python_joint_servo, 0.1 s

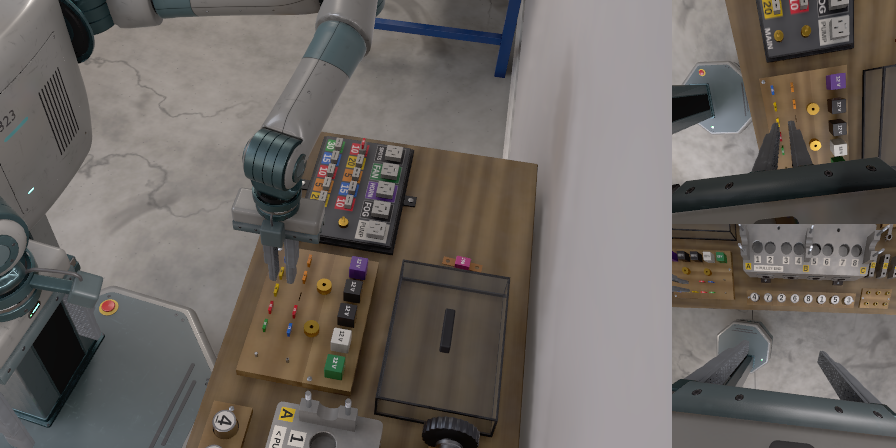R joints 126 70 -90 128 -58 109 -117, 382 -366 316, 0 0 -100, 0 -100 0, 128. L joints 96 19 -101 116 -89 79 12, 484 19 59, -1 0 -100, 99 11 -1, 17. Torso joints 668. Camera 798 -664 1085, -20 60 -77, 95 32 0
right.servo_j([2.206, 1.224, -1.562, 2.231, -1.009, 1.899, -2.037])
right.gripper.move(0.128)
left.servo_j([1.673, 0.340, -1.770, 2.023, -1.551, 1.381, 0.211])
left.gripper.move(0.017)
torso.move(0.668)

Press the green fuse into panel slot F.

right.servo_j([2.207, 1.222, -1.561, 2.230, -1.006, 1.899, -2.036])
left.servo_j([1.645, 0.195, -1.768, 1.933, -1.566, 1.368, 0.269])
torso.move(0.667)
